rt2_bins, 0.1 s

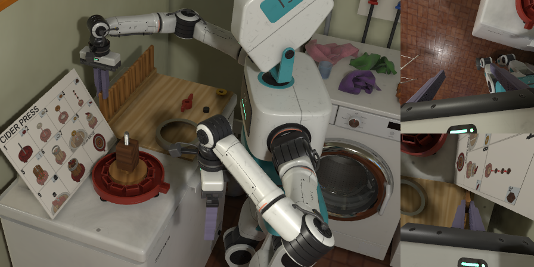R 593 -319 163, 0 0 -100, 92 -39 0, 11. L 270 340 259, 0 0 -100, 0 -100 0, 128. Base. Camera 377 1271 1243, -6 -78 -62, -100 5 5

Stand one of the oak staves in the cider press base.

0 123 131 139 128 129 125 255 128 128 128 128 128 128 0 128 128 128
